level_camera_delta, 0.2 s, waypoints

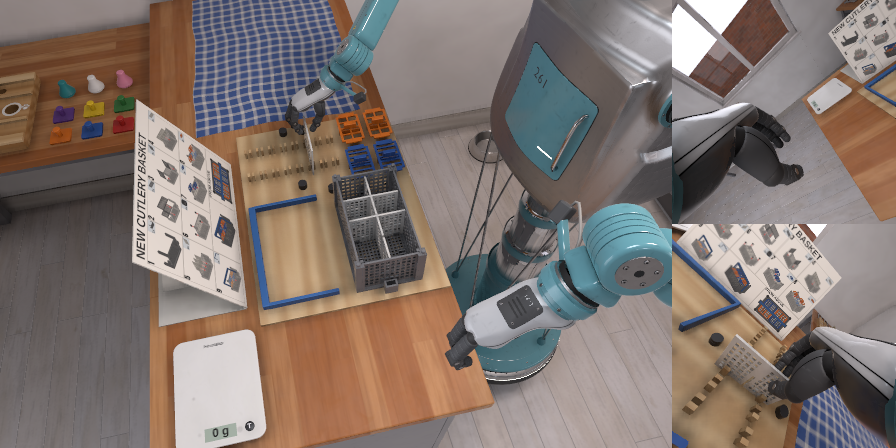R -121 933 926, -13 99 -3, -97 -14 -21, 17, tips 15 31 125, 21 63 126, 4 63 125. L 155 633 239, 0 100 0, 95 0 33, 40, tips 15 -19 124, 21 -74 125, 4 -74 125. Base. Camera 1027, -4 83 56, 100 5 0

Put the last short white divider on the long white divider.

R500503501500500500496t500503500i500497500m500497500 L500500500500500500499t500500500i500500500m500500500
